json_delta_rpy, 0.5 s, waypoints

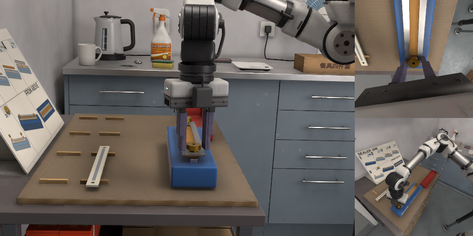R 510 428 91, -1 0 -100, -85 -53 0, 37. Base. Camera 316 1296 349, 25 -94 -23, -96 -26 4

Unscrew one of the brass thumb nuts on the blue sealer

{"arm": {"position": {"x": 0.4, "y": -0.2, "z": -0.3}, "rotation": {"roll": 0.0, "pitch": 0.0, "yaw": 0.1}, "grip": 0.16}}
